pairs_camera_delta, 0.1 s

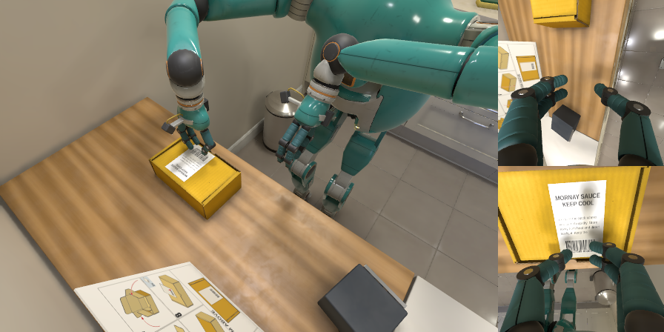R -136 -53 723, -3 61 79, -76 -52 38, 25, tips 0 -22 145, 12 20 147, -12 20 146. L 100 -23 624, -31 81 50, 58 -26 77, 40, tips 0 29 145, 12 -28 147, -12 -28 146. Base. Camera 655, 1 -60 -80

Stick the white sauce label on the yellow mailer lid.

R: position x=-6 y=-16 z=-14 grip=+10 thumb thumb_x=+0 thumb_y=-8 thumb_z=+0 index index_x=+0 index_y=+8 index_z=+0 middle middle_x=+0 middle_y=+8 middle_z=+0 | L: position x=+0 y=+0 z=+0 thumb thumb_x=+0 thumb_y=+0 thumb_z=+0 index index_x=+0 index_y=+0 index_z=+0 middle middle_x=+0 middle_y=+0 middle_z=+0 | base forward=+0 left=+0 turn_left=+0.0
